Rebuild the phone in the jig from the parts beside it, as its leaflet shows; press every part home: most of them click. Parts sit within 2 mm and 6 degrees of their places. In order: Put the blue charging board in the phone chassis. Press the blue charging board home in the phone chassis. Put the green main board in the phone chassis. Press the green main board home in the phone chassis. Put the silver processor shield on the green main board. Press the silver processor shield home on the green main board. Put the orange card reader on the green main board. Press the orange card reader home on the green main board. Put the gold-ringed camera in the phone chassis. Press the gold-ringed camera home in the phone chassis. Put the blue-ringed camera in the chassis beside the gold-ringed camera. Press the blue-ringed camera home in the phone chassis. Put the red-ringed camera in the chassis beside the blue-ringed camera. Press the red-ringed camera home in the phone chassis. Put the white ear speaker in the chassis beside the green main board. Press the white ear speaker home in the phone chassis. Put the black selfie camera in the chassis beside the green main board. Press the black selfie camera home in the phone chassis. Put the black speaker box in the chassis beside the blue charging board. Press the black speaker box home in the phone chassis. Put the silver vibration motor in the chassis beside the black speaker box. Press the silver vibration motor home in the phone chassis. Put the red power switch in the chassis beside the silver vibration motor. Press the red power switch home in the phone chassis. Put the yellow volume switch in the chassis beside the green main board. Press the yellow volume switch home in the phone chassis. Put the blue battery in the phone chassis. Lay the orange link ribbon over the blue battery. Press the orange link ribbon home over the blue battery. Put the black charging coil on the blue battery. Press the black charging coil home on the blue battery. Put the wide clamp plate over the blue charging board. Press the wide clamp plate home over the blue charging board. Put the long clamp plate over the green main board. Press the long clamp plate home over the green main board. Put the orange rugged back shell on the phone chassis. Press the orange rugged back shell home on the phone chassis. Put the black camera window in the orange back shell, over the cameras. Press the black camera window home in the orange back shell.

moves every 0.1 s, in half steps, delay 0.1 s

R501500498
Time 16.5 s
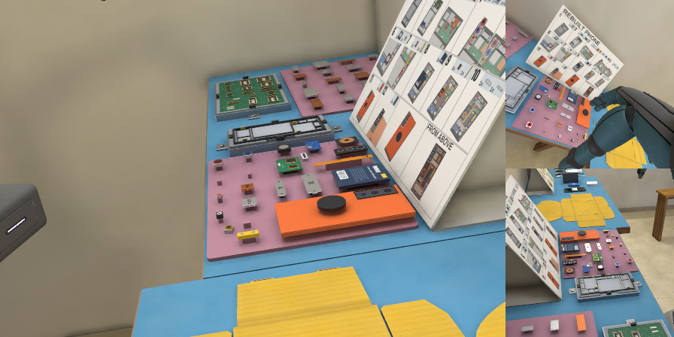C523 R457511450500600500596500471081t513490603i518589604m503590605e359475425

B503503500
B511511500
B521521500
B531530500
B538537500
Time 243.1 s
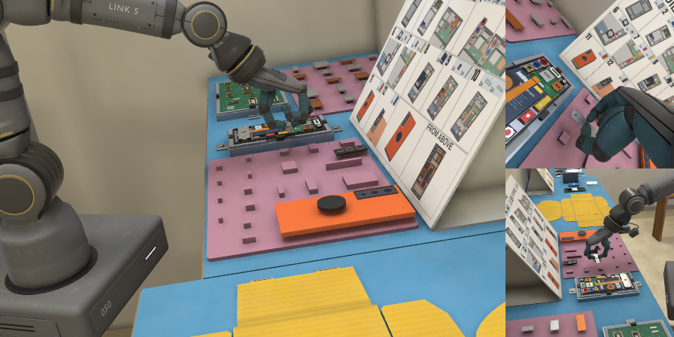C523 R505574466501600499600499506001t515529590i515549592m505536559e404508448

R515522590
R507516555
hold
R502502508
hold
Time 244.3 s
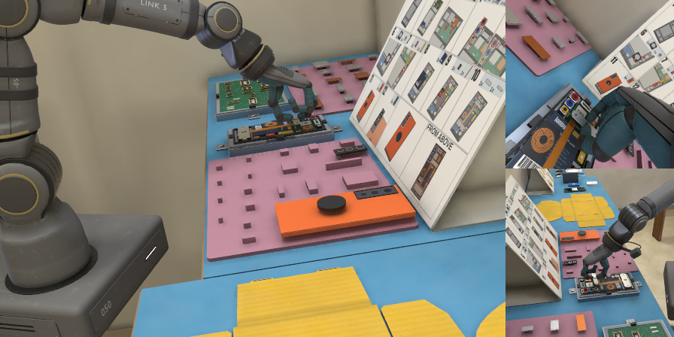C523 R508578484501600500600499506001t515529590i515549592m505536559e412509450

hold
hold
R501506498500502496500
R501512498501504494500
R501514498501504494500
R501512498
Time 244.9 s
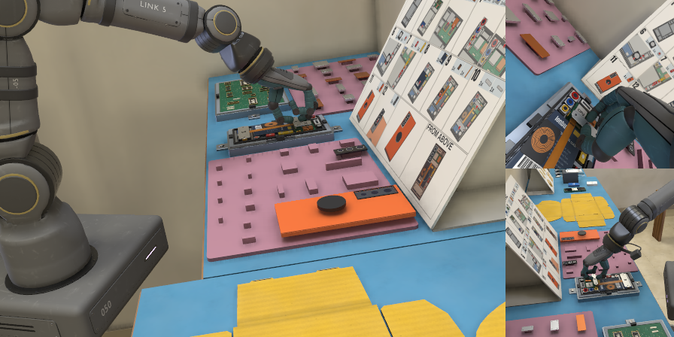C523 R508580484503600500600497505001t515529590i515549592m505536559e412509450

R501508498
Rt501502500m500500499
Rt500501500i500499500
Rt500499500i500501500m500500501
Rt500498500m500500501
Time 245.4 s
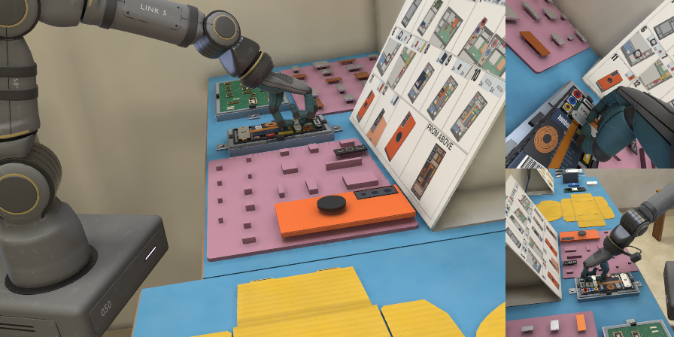C523 R508581484505600500600495504001t515529590i515549592m505536558e412509450

Rt500497500i500503500
Rt500496500i500503500
Ri499504500m500500501
Rm500500502
hold
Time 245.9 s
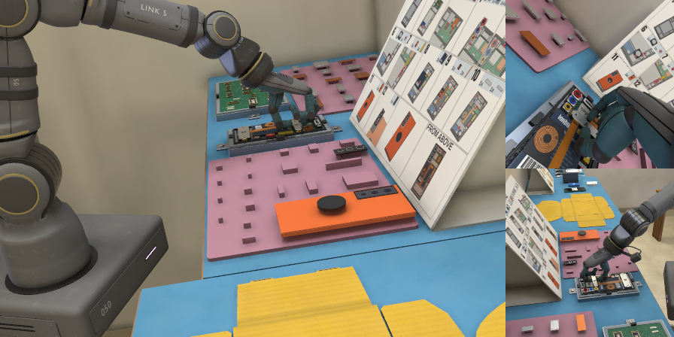C523 R508581484504600500600496504007t514525590i515553592m505536560e412509450

Rm500500502
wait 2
R499494497499500497500
R501488498501500494500
R513488501500500488500
R527492502501500487500
R527502502500500488500
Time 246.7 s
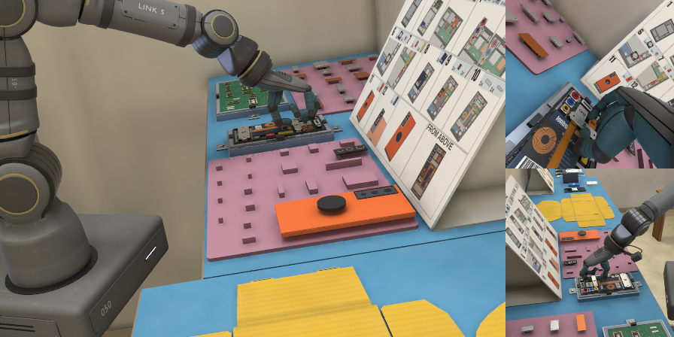C523 R509580484507600501600493505008t514525590i515554592m505536562e411509450

R517506498
R505512499
R499514497
R497518498t500500501
R497520498
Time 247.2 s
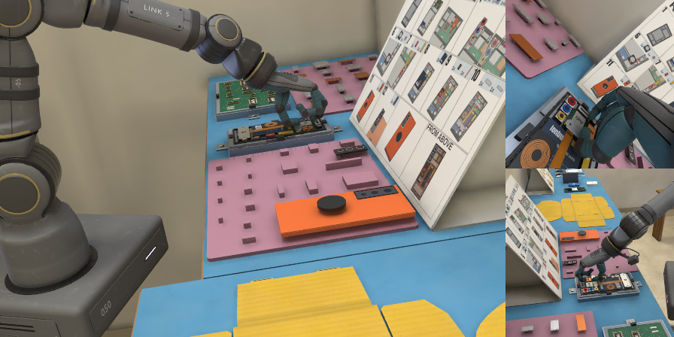C523 R512580484513599500599487505007t514525589i515554592m505536562e413510451

R498520496
hold
Rt501497504
Rt501496505
Rt501495505
Rt501494506
R505506499t501493507
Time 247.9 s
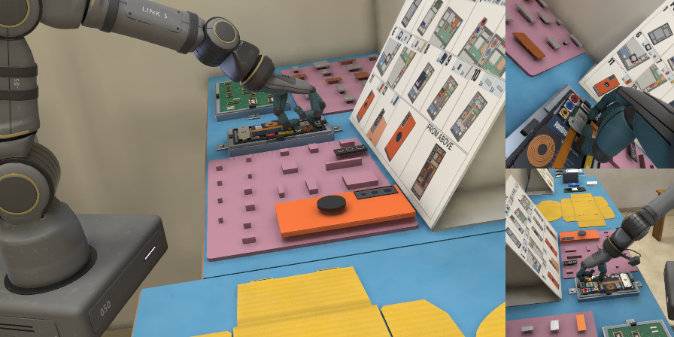C523 R511581484513599501599487505004t514528587i515554592m505536562e413510451

R510490499t501492507
R512474488t501485507i499506500
R510460471501500503500t501479504i499511499
R505454440501500503500t500479501
R503458407500500504500t498494498
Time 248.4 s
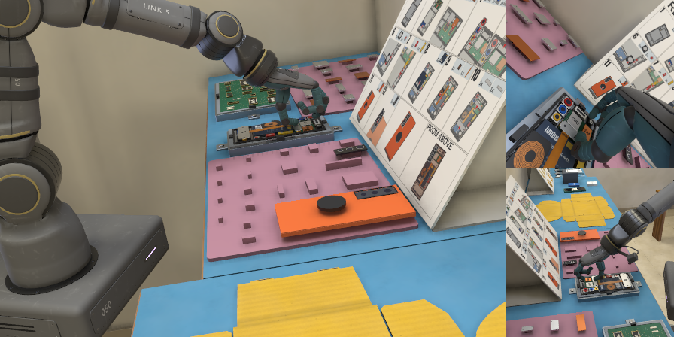C523 R513578483512599500599488504019t515516595i514559592m505536562e412510450

R503472379500498504500t498504496
R504486366500498504500t499508497
R504494359500498504500
R504496359500500504500
R504498359500500504500
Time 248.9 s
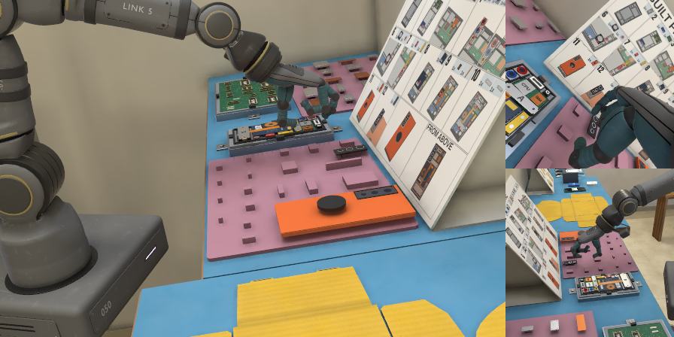C523 R513573460509600501599491505025t514513591i514565591m505536562e407509447

R504500359500500504500
R504500359499498506500
R504500359
R504500361500498504500
R504500361500498504500
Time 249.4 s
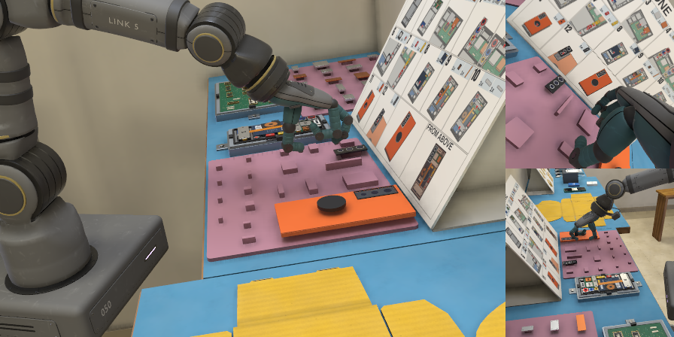C523 R513572431505600501600495506024t514513591i514565591m505536562e410509444

R503504372500500504500
R502512393499500506500
R502516425
R501512459
hold
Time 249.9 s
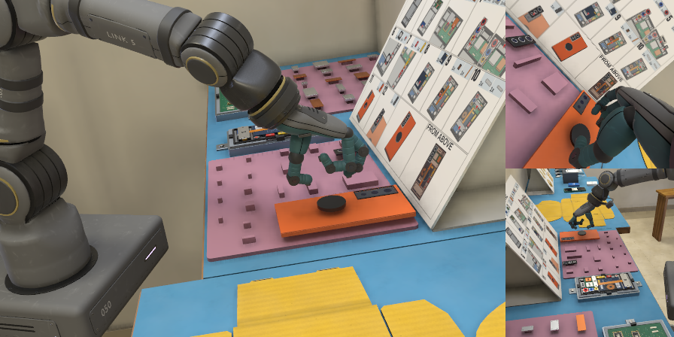C523 R513574407501600501600499506024t514513591i514565591m505536562e419512438

hold
hold
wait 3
R501500503
hold
hold
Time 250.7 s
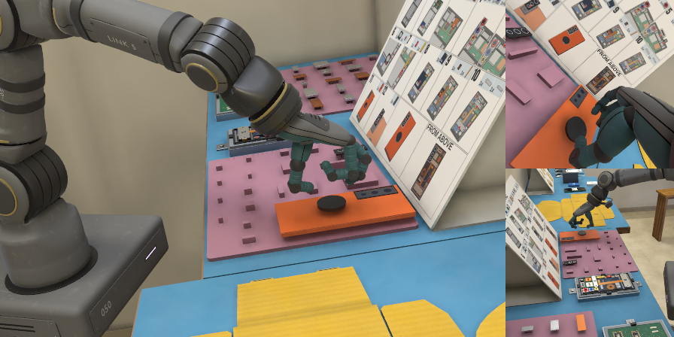C523 R513575405501600500600499506024t514513591i514565591m505536562e420512438

hold
hold
R499514497
R499528497
R499534497
R500528500
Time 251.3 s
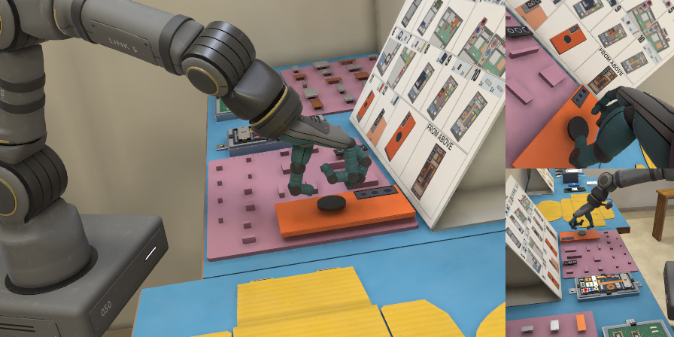C523 R513576405501600500600499506024t514513591i514565591m505536562e420512438

R500518500
R500512500
R500506500500498500500
hold
hold
